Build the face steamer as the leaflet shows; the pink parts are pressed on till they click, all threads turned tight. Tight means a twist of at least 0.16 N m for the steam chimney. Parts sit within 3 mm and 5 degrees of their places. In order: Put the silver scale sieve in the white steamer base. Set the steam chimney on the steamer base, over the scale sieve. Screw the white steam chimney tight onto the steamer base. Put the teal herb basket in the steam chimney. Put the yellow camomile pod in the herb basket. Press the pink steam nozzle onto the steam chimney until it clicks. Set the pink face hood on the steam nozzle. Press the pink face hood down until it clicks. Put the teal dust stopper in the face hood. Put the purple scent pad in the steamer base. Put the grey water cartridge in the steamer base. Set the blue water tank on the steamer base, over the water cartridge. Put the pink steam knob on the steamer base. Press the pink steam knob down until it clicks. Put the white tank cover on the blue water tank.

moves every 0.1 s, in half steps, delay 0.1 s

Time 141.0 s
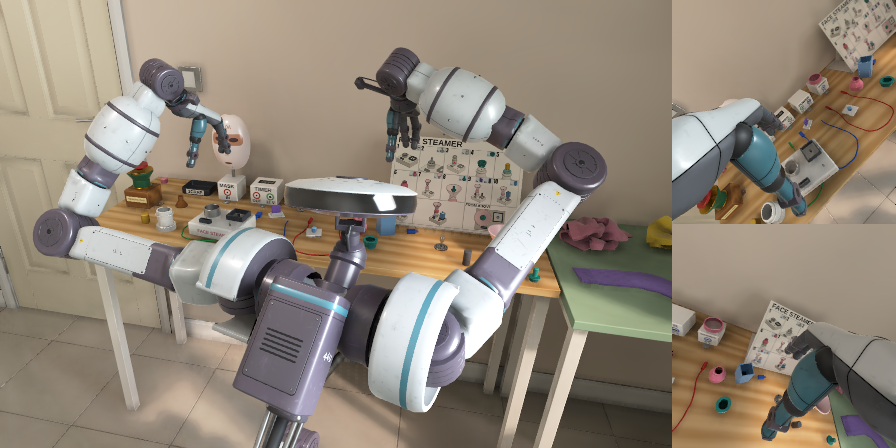C526 R546604569500600500547500588119t521486652i530630654m506630655e625591489 L413612576500600501454501411119t521514652i530370654m506370654e340644509

hold
Ri499500500m500498500
Ri497500500m500476498
Ri494500500m501446482
Ri493500499m502434454
Rm502454449
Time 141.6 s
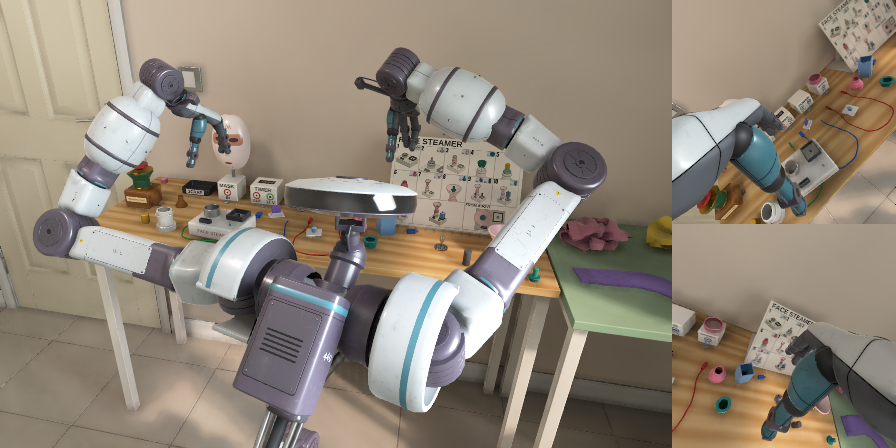C526 R546604569500600500547500588108t521486652i527630653m506601650e625591489 L413612576500600501454501411119t521514652i530370654m506370654e340644509

Rm502481465
Rm501495486
Rm500498492
Ri499499500m500500494
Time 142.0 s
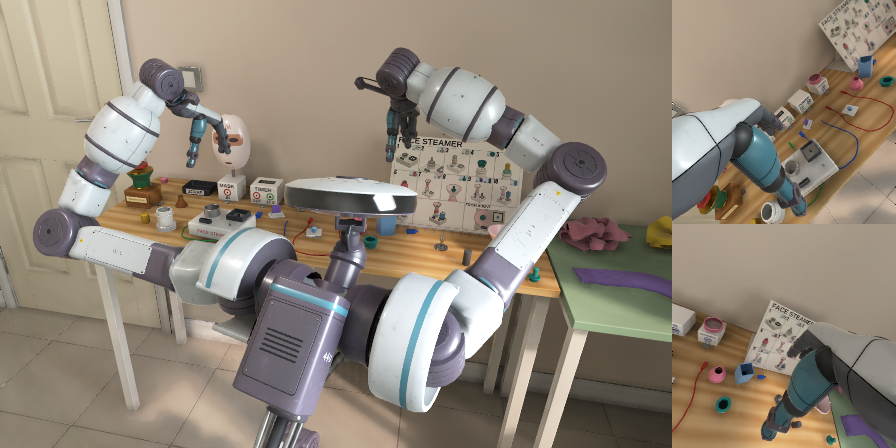C526 R546604569500600500547500588083t521486652i522626654m508555599e625591489 L413612576501600501454501411119t521514652i530370654m506370654e340644509

R506506501t500503501i499496501
R514514500500498502500t500507501i500494500
R531528502502494504500t500510501i500493499
R547542502505488507500t500510500i500492499
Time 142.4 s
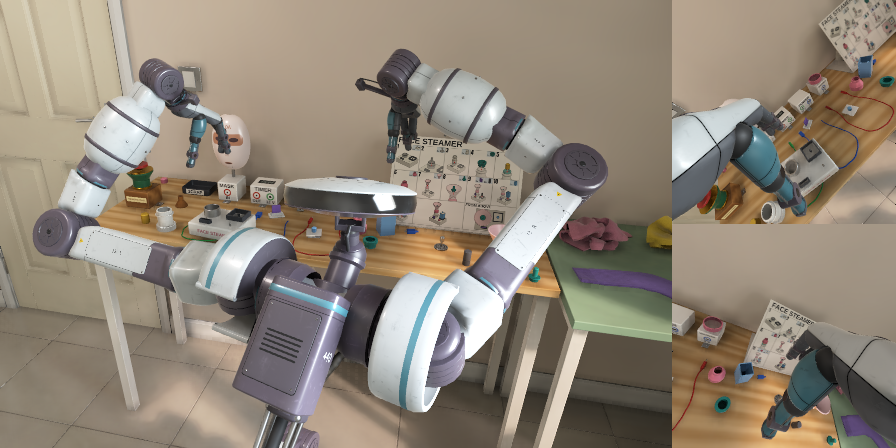C526 R547605569500600500547500588077t522490653i521620656m508555593e627592489 L412612576501600501454501411119t521514652i530370654m506370654e340644509

R565558504505484511500t500510500i500492499
R577570504506480513500t500510500i500491500e580588447
R581578506506478515500t500511500i500490500e582594435
R583580505508476517500t500511500i500489500
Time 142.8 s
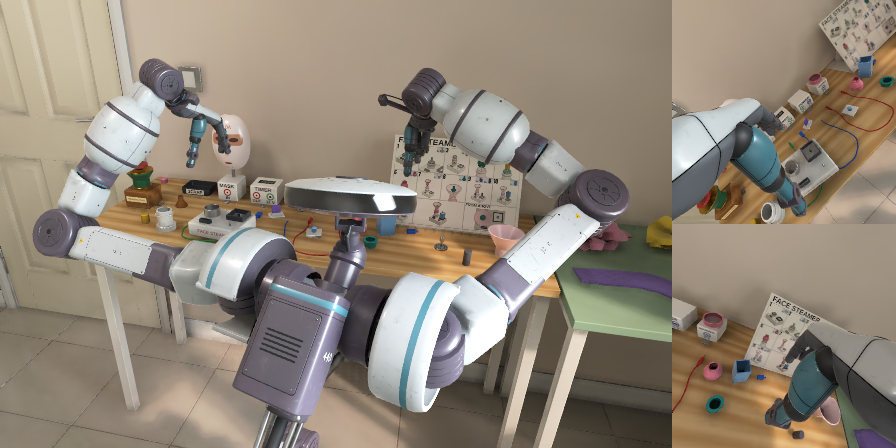C526 R559616570493600503537500593058t522503653i521608654m508555593e640606482 L413612576501600501454501411119t521514652i530370654m506370654e340644509

R581580506506476517500t500511500i500489500
R581582506507476519500t500511500i501489500
R578584508505474520500t500510500i500495500
R575586506505474520500t500509500i500496500e539592430
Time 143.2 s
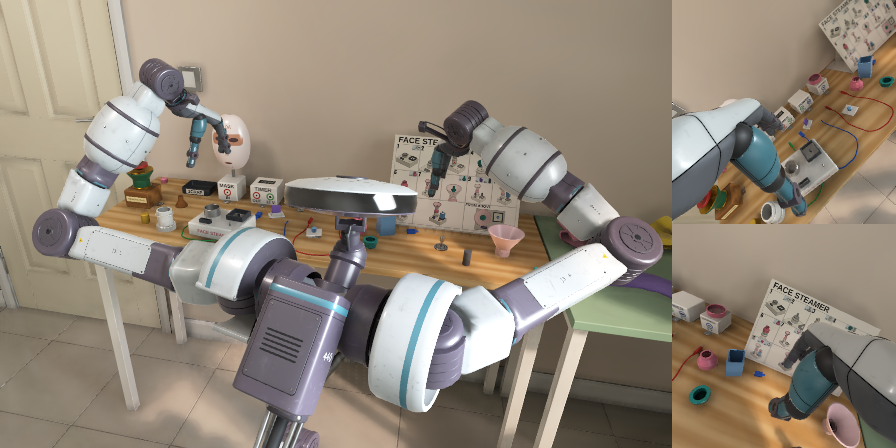C526 R574633571481598505521499598037t522517653i522594655m508555593e654627467 L413612576501600501454501411119t521514652i530370654m506370654e340644509

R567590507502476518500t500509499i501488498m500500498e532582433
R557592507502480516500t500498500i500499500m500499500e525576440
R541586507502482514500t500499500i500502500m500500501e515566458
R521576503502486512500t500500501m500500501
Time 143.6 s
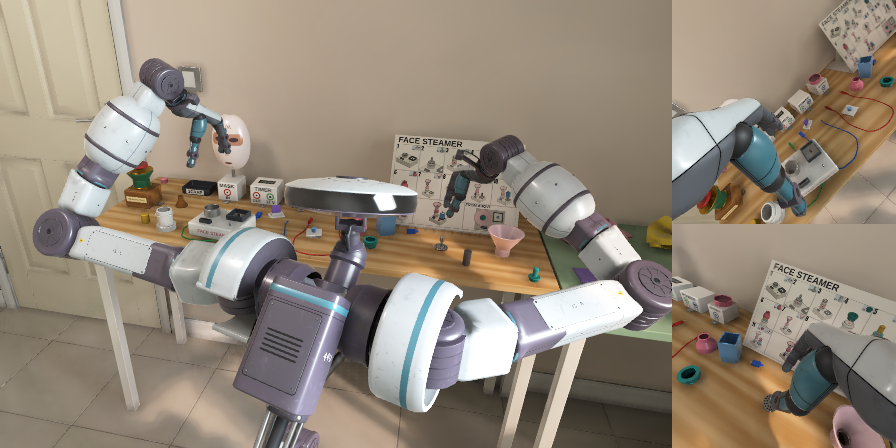C526 R588651573468595503504499600024t522526653i523586654m508554592e660644454 L413612576501600501454501411119t521514652i530370654m506370654e340644509

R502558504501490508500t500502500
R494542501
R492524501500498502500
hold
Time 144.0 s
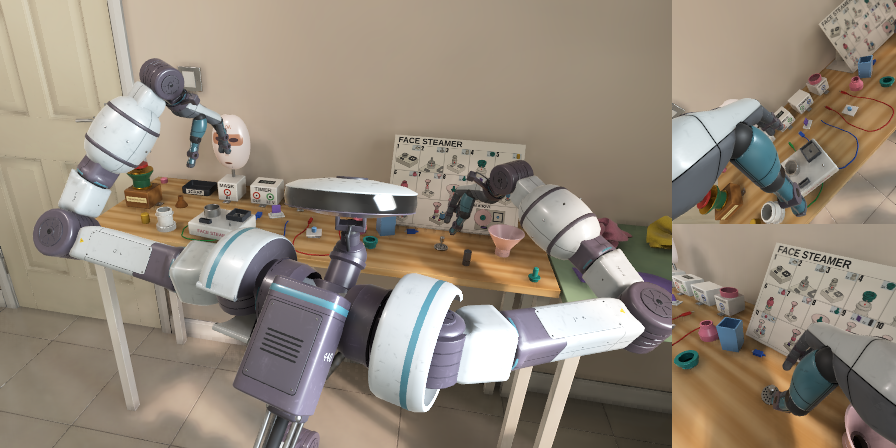C526 R590663573463593501497498600026t522526653i522591654m508554593e661653451 L413612576501600501454501411119t521514652i530370654m506370654e340644509

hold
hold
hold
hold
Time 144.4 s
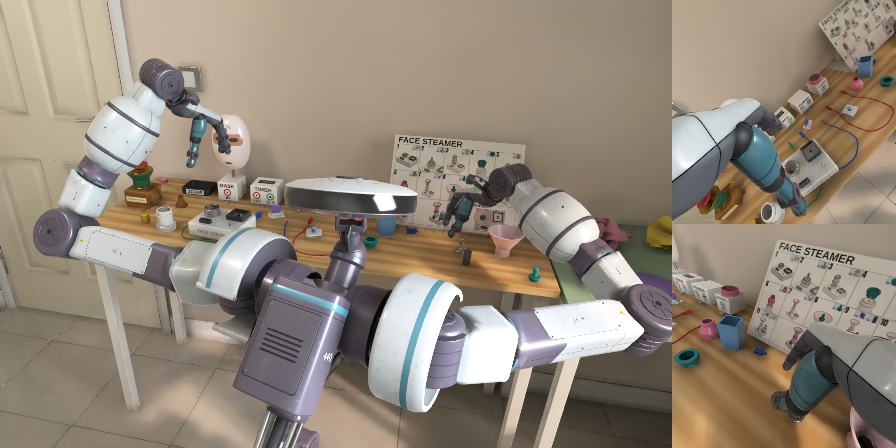C526 R589665573462593501496498600026t522526653i522591654m508554593e661654450 L413612576501600501454501411119t521514652i530370654m506370654e340644509

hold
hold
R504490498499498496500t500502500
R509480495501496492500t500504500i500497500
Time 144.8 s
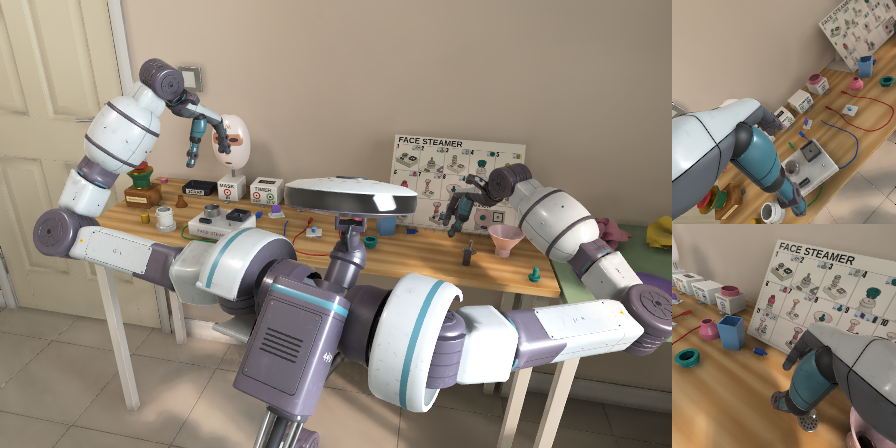C526 R589664573462593501496498600026t522526653i522591654m508554593e661654450 L413612576500600501454501411119t521514652i530370654m506370654e340644509

R517464494502494486500t500504500
R523460491504494481500t500504500
R529460488503492479500t499504500i500497500e503466494
R532470486503492479500
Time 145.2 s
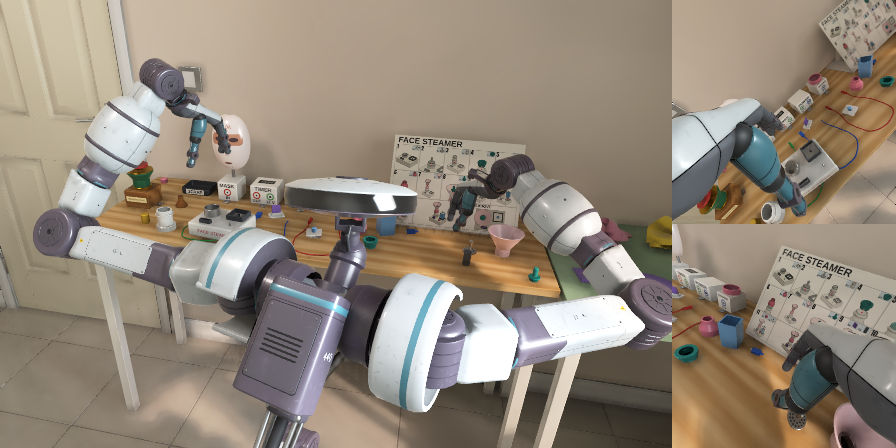C526 R592659572470596501493497600021t522530653i522588654m508554593e661650451 L413612576500600501454501411119t521514652i530370654m506370654e340644509

R534482486503492479500t500503500i500497500
R535494487503492479500i500497500
R537508487504492481500t500501500
R533520488506492481500t500502500
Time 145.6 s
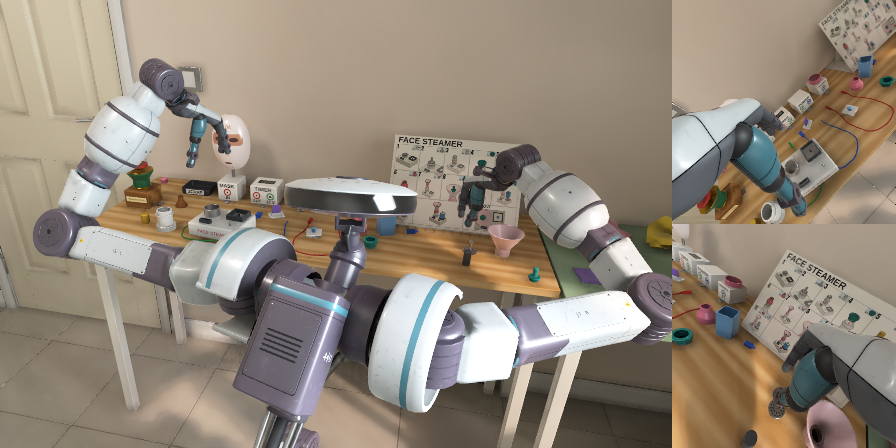C526 R600655569484599502486496599016t521533653i523585654m508554593e662646449 L413612576501600501454501411119t521514652i530370654m506370654e340644509

R525532491506492483500t501513497i502489498m500500497
R514536496504494485500t500499500i500499500m500501500
R506534499503496490500t500504499i500496499m500501500
R502528502501498494500t499493501i499504501m500500502
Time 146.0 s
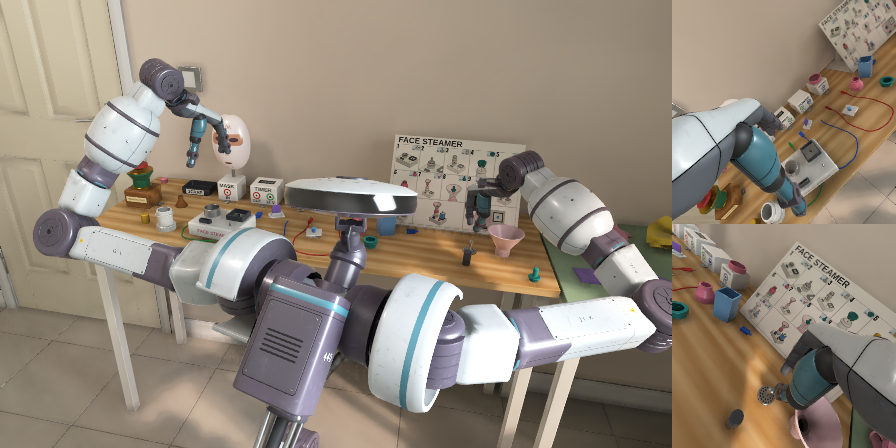C526 R606660567496600505481494598005t522540652i524578653m509554591e663648444 L413612576501600501454501411119t521514652i530370654m506370654e340644509

R500516500501498496500t500496501
hold
hold
R500500500
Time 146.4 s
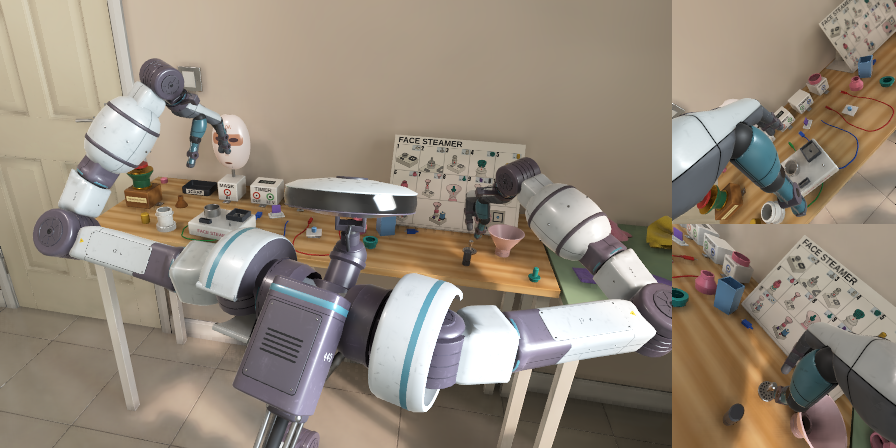C526 R606664567499600506479494598013t521534653i523582654m509554593e663649444 L413612576501600501454501411119t521514652i530370654m506370654e340644509

hold
R500504502
R500508502e501496496
R500516502
R500524500498500500500
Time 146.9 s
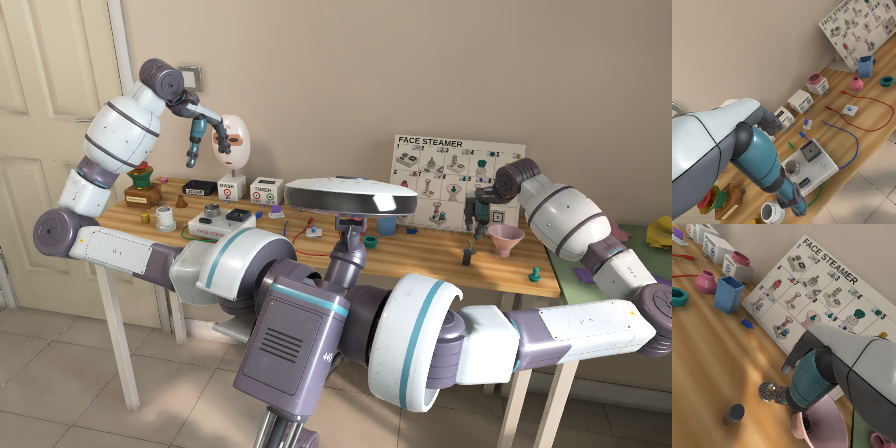C526 R606665568499600506479494598014t521534653i523582654m509554593e663649444 L413612576500600501454501411119t521514652i530370654m506370654e340644509

R498530502
R499532504
R500530502
R500522500
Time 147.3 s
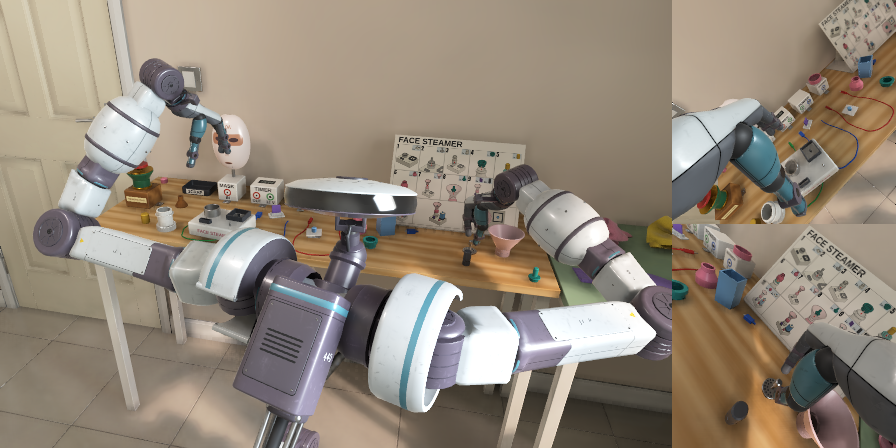C526 R606670568499600505479495598014t521534653i523582654m509554593e663651443 L413612576501600501454501411119t521514652i530370654m506370654e341644510

R500512500
hold
hold
hold
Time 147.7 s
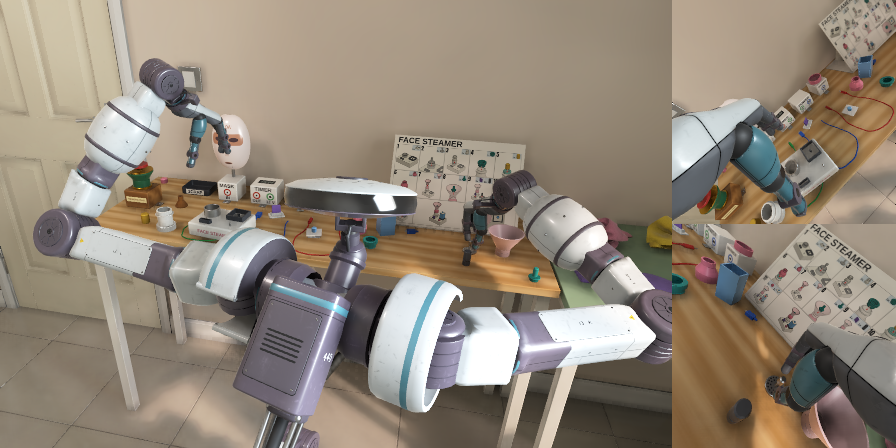C526 R606673568499600505479495598014t521534653i523582654m509554593e664652443 L413612576501600501454501411119t521514652i530370654m506370654e341644510

Rt500504500i500498500
Rt500506500i500497500
hold
Rt500505500i500497500
Rt500504500i500497500
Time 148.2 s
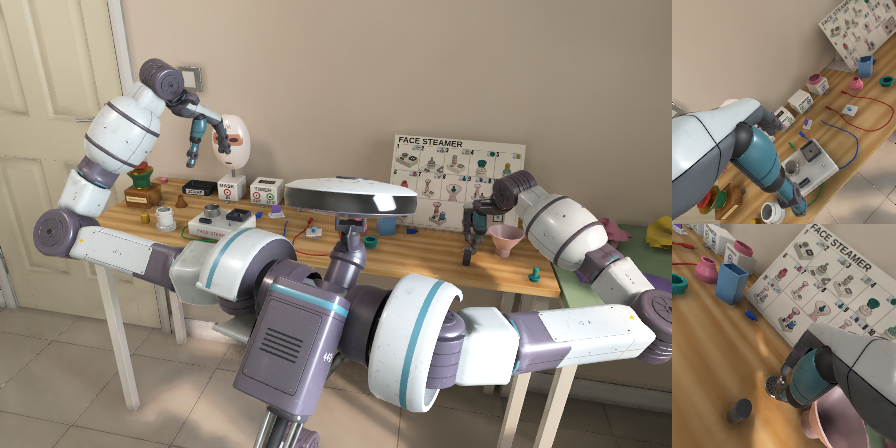C526 R606673568499600505479495598008t522539653i523580654m509554593e664652443 L413612576501600501454501411119t521514652i530370654m506370654e341644510

Rt500504500i501497500
Rt500504500i501496500
Rt499504500
Rt499500500i500501500
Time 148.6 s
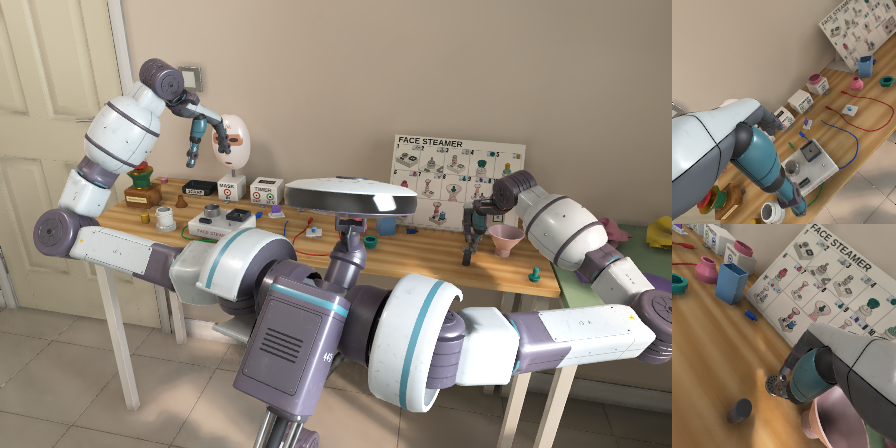C526 R606673568499600505479495598001t522544653i524576655m509554593e664652443 L413612576501600501454501411119t521514652i530370654m506370654e341644510

Rt500503499i500498499m500500499
Rt501507497i500493498m500500496
Rt502510496i501490497
R500492500t501509497m500500496
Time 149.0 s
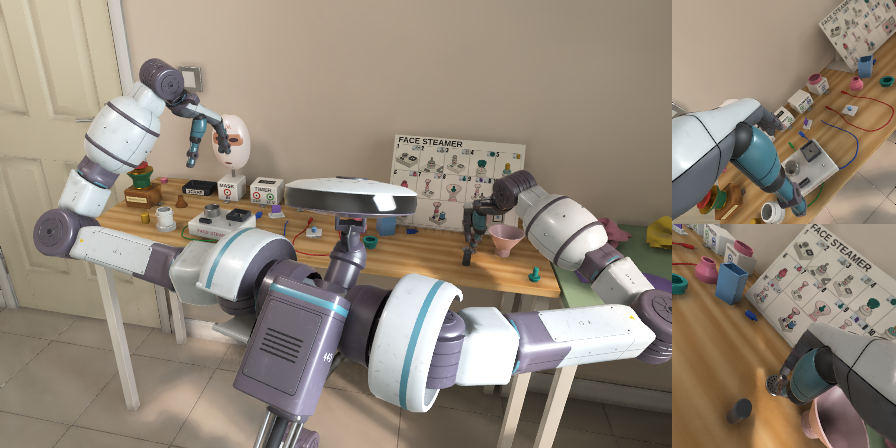C526 R606673568499600505479495598000t521545653i524575654m509555590e664652443 L413612576501600501454501411119t521514652i530370654m506370654e341644510

R500480500m500500496
R494462501500494500500m500500496
R484446502500486500500m500500496
R466436504500478500500m500500496e494474529
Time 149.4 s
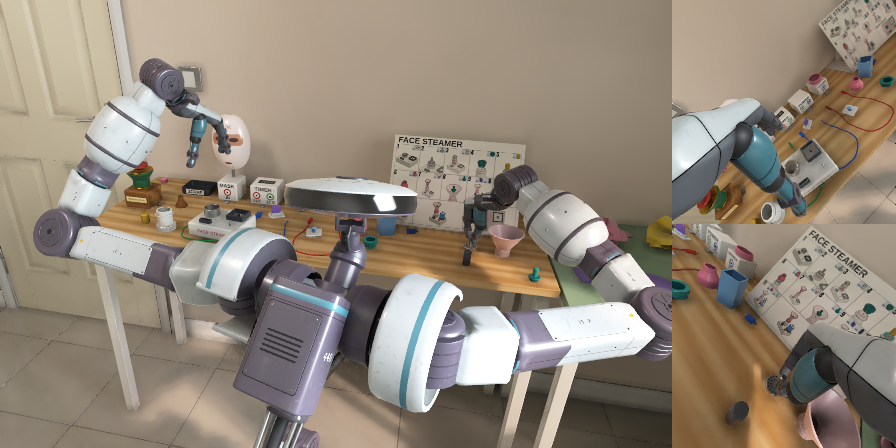C526 R605668568499600505476495597000t521545652i524574654m509555586e663651444 L413612576500600501454501411119t521514652i530370654m506370654e341644510

R446436505500472500500e491474539
R428440507500468500500m500500496e485476554
R414446509500462500500e480482565
R407450510500460502500e475482572
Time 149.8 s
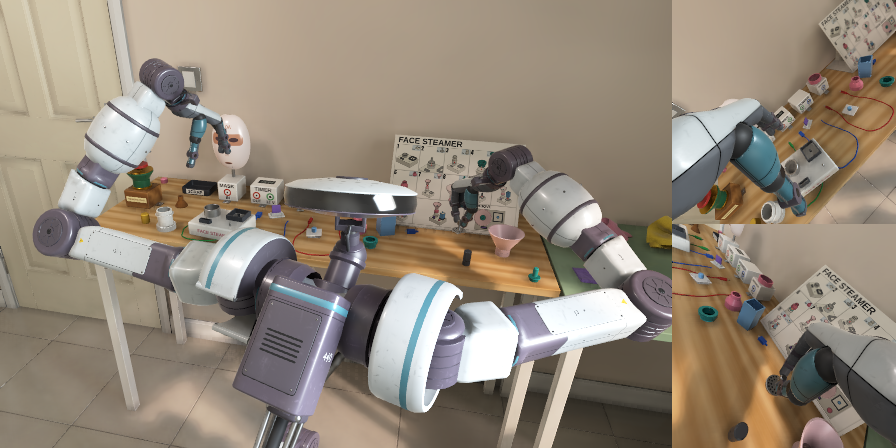C526 R593656569498600505457494590000t521545652i524574654m509555581e661646452 L413612576500600501454501411119t521514652i530370654m506370654e340644509

R405456510500458502500m500501498e473484572
R405460510500458500500
R405462510500458500500
R403462510500460500500
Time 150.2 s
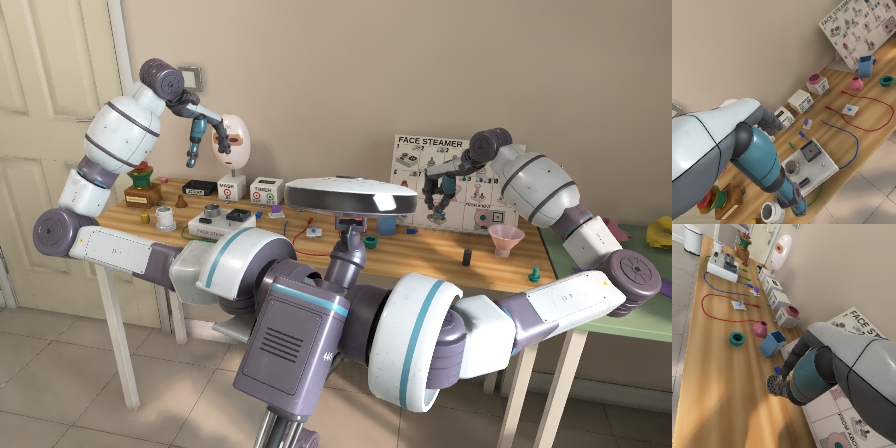C526 R574647571496600505433494574000t521545652i524574654m509556579e656643467 L413612576500600501454501411119t521514652i530370654m506370654e340644509

R399462511498460502500
R399462511498462502500e448480583
R405466510500466500500e449480575
R424470508500474500500e455480560
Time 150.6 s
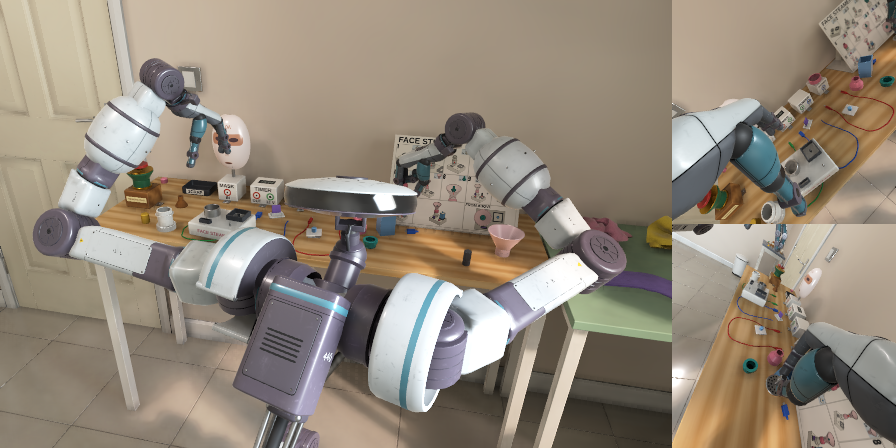C526 R554639574495600503415494553000t521545652i524574654m509556578e646640484 L413613576500600501454501411119t521514652i530370654m506370654e340644509

R446478505500482500500e467490543
R470486504e481492523
Re493496507
R498498500500500502500
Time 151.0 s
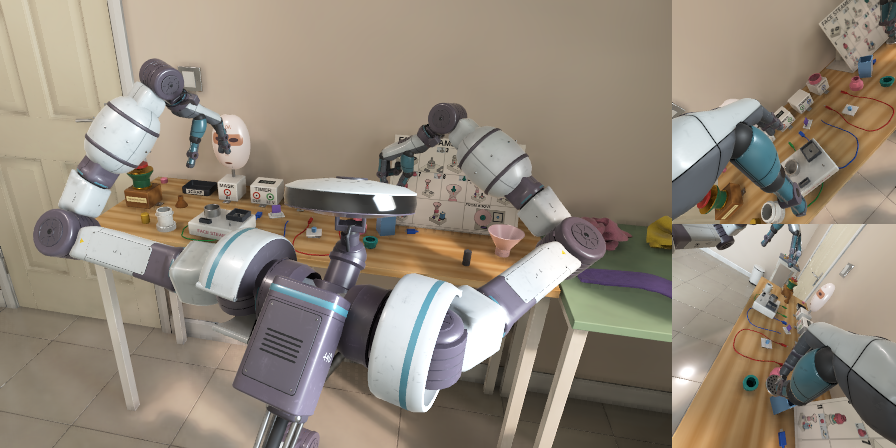C526 R544635575495600502410494544000t521545652i524575654m509556578e639637494 L413612576500600501454501411119t521514652i530370654m506370654e341644510

hold
hold
hold
B500502500
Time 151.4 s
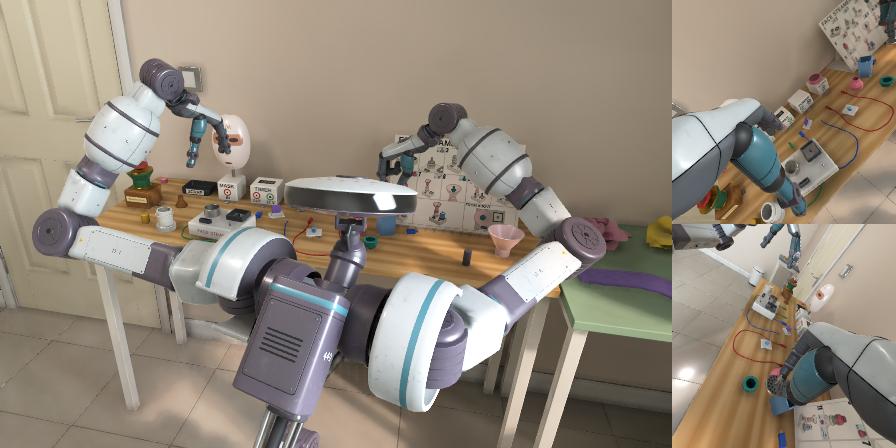C526 R544635575494600502410494543000t521545652i524575654m509556578e639637493 L413612576500600501454501411119t521514652i530370654m506370654e340644509

R500500500 B499504500
B498507500
B496510500
B496514500
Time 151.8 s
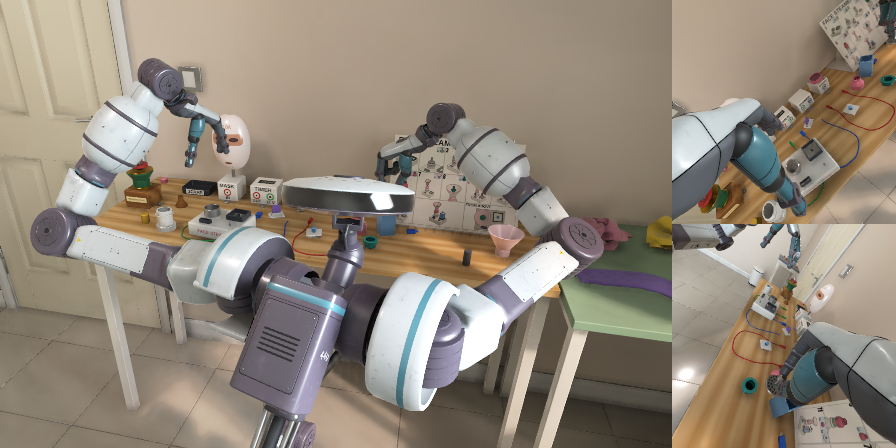C526 R542635575494600502410493544000t521545652i524575654m509556578e637637494 L411612577500600501454501411119t521514652i530370654m506370654e339644509

B495517500
B494520500
B493523500
B492525500
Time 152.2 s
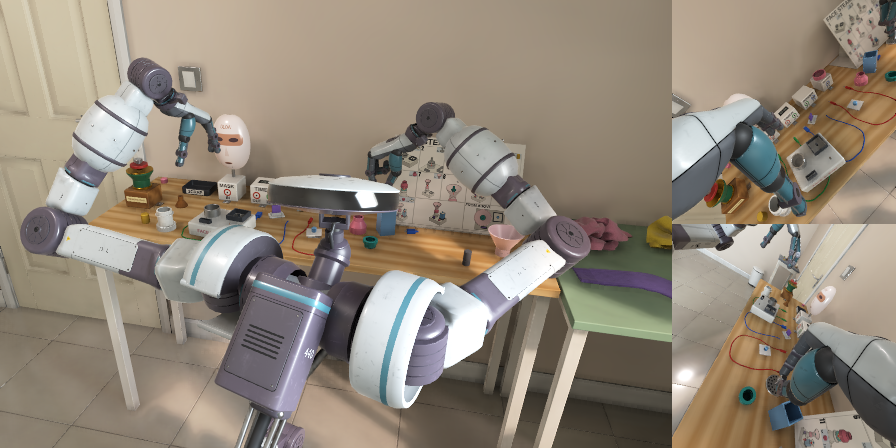C526 R535635576494600502410493544000t521545652i524575654m509556578e631637495 L404612578500600501454501411119t521514652i530370654m506370654e332644511

B492528500
B491530499
B491532499
B490534500
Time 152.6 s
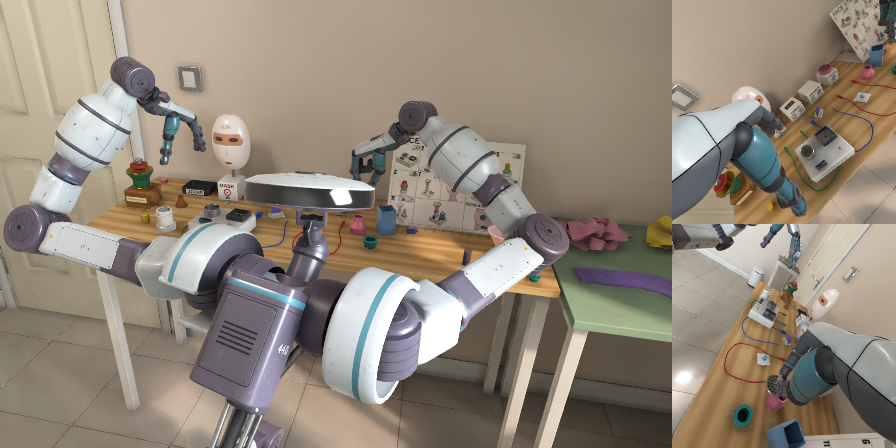C526 R523635579494600502410494544000t521545652i524575654m509556578e619637497 L392612580500600501453501412119t521514652i530370654m506370654e321644513

B489536500
B488538500
B488539500
B488540500
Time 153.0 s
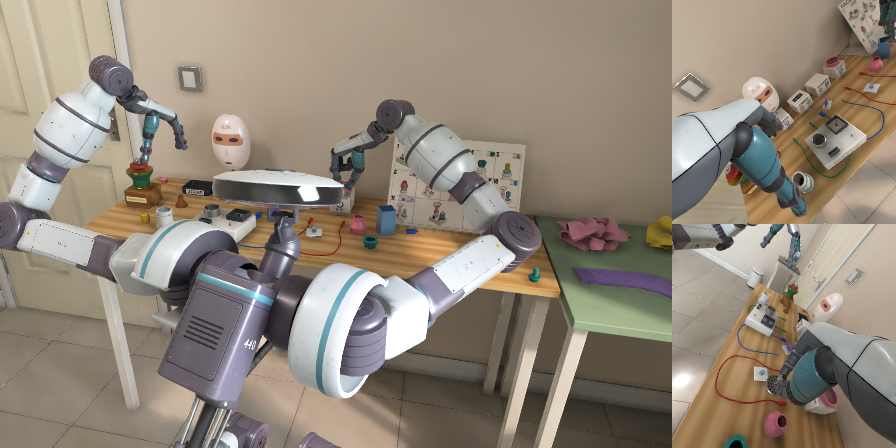C526 R508635582494600502410494544000t521545652i524575654m509556578e605637500 L377612583500600501453501412119t521514652i530370654m506370654e306644516

B488541499
B487542499
B487543500
B487543500
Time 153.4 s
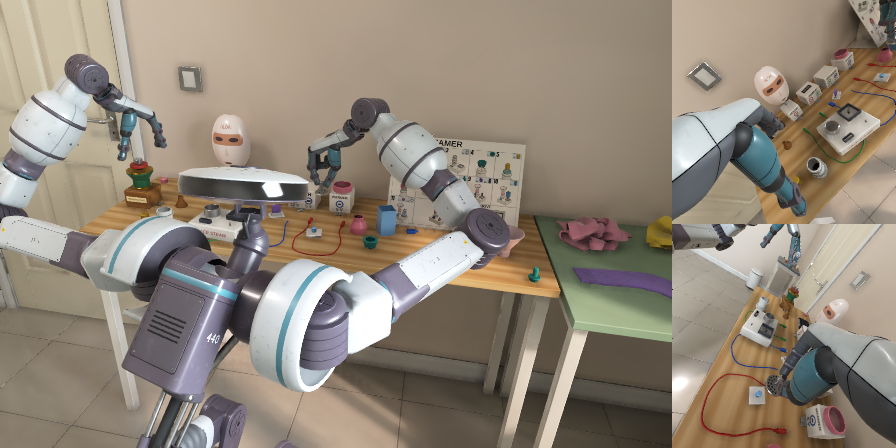C526 R491635585494600502410494544000t521545652i524575654m509556578e588637503 L360612587500600501453501412119t521514652i530370654m506370654e290644520

B487543500
B487542500
Rt502508498 B488542500
B488541500
